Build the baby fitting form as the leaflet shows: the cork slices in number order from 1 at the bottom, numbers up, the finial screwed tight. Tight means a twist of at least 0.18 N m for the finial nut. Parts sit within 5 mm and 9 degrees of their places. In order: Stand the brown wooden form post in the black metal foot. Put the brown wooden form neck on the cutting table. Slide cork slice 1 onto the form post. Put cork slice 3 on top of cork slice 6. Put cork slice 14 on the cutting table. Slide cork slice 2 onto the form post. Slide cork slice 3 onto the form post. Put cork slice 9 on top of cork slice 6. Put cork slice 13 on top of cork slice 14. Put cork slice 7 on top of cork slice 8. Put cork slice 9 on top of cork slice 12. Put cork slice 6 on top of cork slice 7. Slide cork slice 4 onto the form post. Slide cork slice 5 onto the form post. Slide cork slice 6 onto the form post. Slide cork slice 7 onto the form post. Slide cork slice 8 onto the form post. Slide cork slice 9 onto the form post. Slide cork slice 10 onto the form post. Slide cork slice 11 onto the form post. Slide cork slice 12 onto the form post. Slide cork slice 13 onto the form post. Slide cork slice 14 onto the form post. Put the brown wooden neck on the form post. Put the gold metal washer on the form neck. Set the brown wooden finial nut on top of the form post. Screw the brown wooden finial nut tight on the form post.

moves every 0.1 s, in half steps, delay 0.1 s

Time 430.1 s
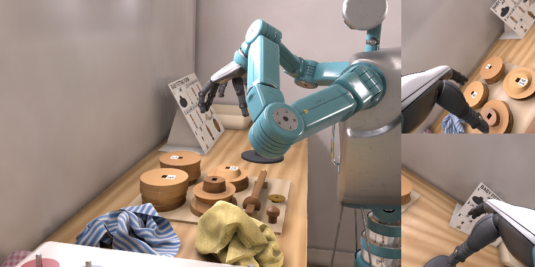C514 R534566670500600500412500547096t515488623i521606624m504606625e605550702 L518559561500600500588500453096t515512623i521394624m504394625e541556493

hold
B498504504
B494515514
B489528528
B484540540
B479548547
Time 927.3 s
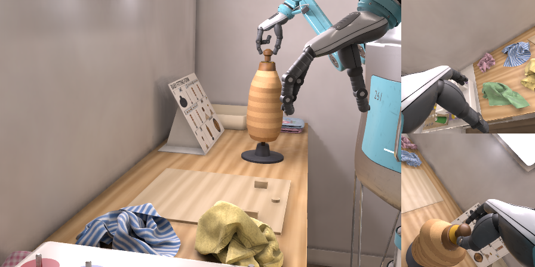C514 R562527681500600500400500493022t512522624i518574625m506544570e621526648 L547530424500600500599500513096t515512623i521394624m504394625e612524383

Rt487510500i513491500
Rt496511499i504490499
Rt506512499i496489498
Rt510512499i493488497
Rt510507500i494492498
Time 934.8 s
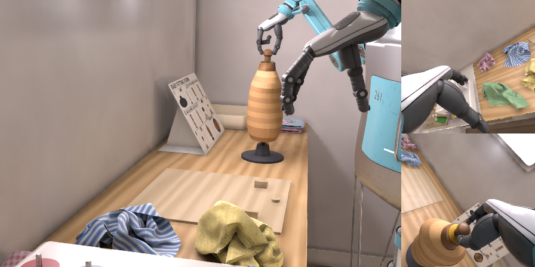C514 R562527681500600500400500493019t517524624i515571625m506544570e621526648 L547530424500600500599500513096t515512623i521394624m504394625e612524383

Rt488500500i510500500
Rt482505500i517495500
Rt482509500i517491500
Rt490510500i510491500
Rt500512500i500490499
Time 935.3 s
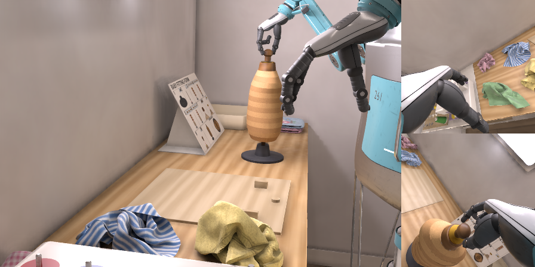C514 R562527681500600500400500493014t497527625i532568625m506544570e621526648 L547530424500600500599500513096t515512623i521394624m504394625e612524383

Rt508513499i494488497
Rt510512499i493488497
Rt510506500i494492498
Rt511505500i494493498
Rt512505499i493493497
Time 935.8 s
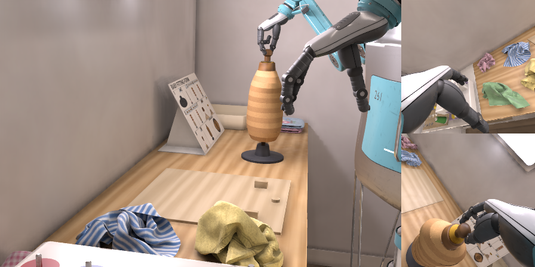C514 R562527681500600500400500493004t499534624i530562625m506544570e621526648 L547530424500600500599500513096t515512623i521394624m504394625e612524383

Rt513507498i493494497
Rt514508497i492493497
Rt514509497i492492497
Rt513511497i492491497
Rt511512496i494490497
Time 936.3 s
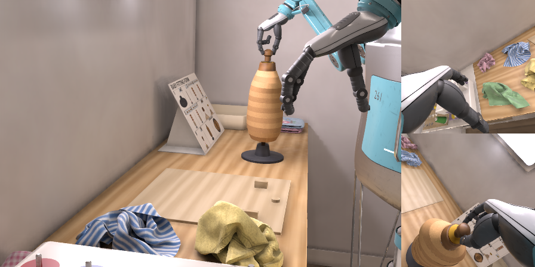C514 R562527681500600500400500493014t510527625i521567625m506544570e621526648 L547530424500600500599500513096t515512623i521394624m504394625e612524383

hold
Rt503499499i497503500
Rt501496499i498506500
Rt498496500i500506500
Rt491498500i507503500
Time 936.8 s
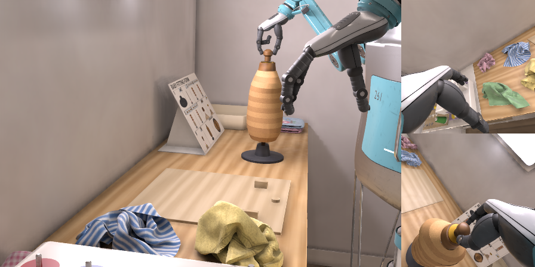C514 R562527681500600500400500493019t517524624i514572625m506544570e621526648 L547530424500600500599500513096t515512623i521394624m504394625e612524383

Rt484503500i515497500
Rt481508500i518492500
Rt487510500i513491500
Rt496511500i504490499
Rt506512499i496489498
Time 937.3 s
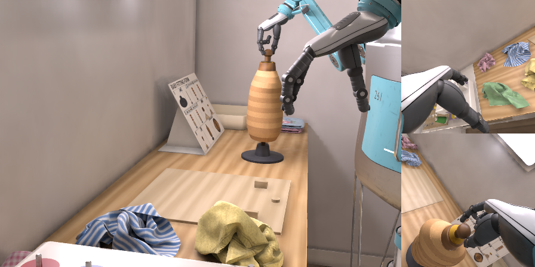C514 R562527681500600500400500493011t496529625i534566625m506544570e621526648 L547530424500600500599500513096t515512623i521394624m504394625e612524383

Rt510513499i493488497
Rt510507500i494492498
Rt510505500i494493498
Rt511505499i494493498
Rt512506498i493494497
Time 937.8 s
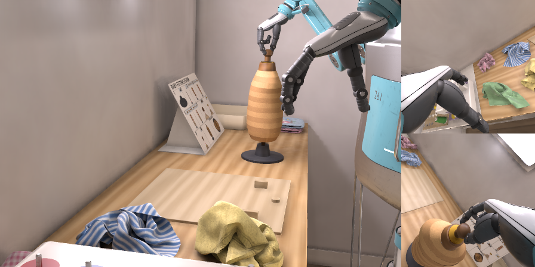C514 R562527681500600500400500493005t500533625i530563625m506544570e621526648 L547530424500600500599500513096t515512623i521394624m504394625e612524383

Rt513507498i492494497
Rt513508497i491493497
Rt513510497i491491497
Rt512512496i493490497
Rt510513496
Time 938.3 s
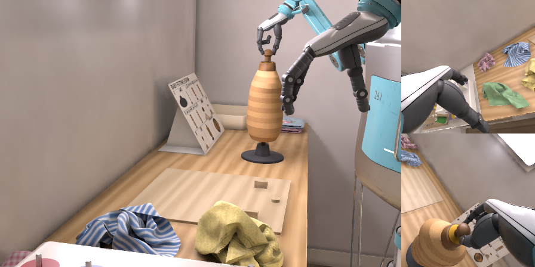C514 R562527681500600500400500493015t511526625i518568625m506544570e621526648 L547530424500600500599500513096t515512623i521394624m504394625e612524383

Rt504500499i497502500
Rt502497499i499505500
R500500500t500496500i499506500
Rt495497500i505504500
Rt486501500i512499500
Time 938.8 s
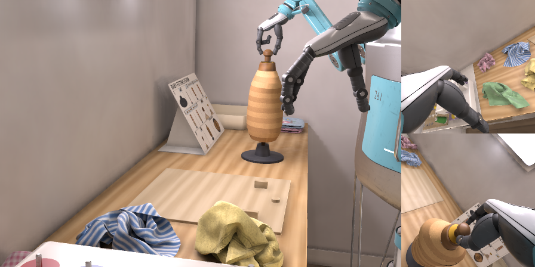C514 R562527681500600500400500493021t517523624i514573625m506544570e621526648 L547530424500600500599500513096t515512623i521394624m504394625e612524383

Rt481506500i518494500
Rt483509500i516491500
Rt492510500i507491500
Rt502512500i498489499
Rt509513499i493488497
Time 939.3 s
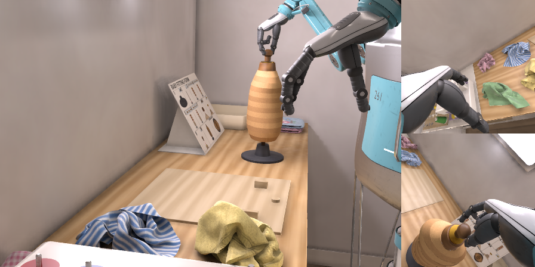C514 R562527681500600500400500493009t496531625i534565625m506544570e621526648 L547530424500600500599500513096t515512623i521394624m504394625e612524383

Rt511508500
Ri494492497
Rt511506499i494493497
Rt512506498i493493497
Rt512507497i492493497
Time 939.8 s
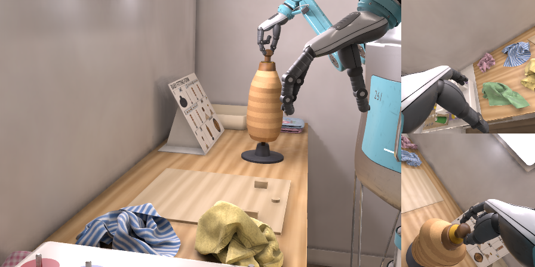C514 R562527681500600500400500493007t501532625i529563625m506544570e621526648 L547530424500600500599500513096t515512623i521394624m504394625e612524383

Rt513508497i491493497
Rt513510497i491492497
Rt513512497i493491497
hold
Rt505501499i497502500
